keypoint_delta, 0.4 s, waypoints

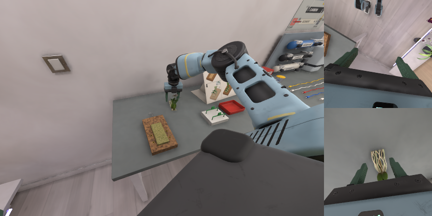R 70 435 611, -1 100 0, 99 1 11, 64. L -259 189 -26, 0 100 0, -77 0 -64, 110. Base. Head -40 40. Camera 474, 0 64 77, 100 0 0

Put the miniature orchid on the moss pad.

R503526501507500501493500497 L500500500 B500500500 E501500
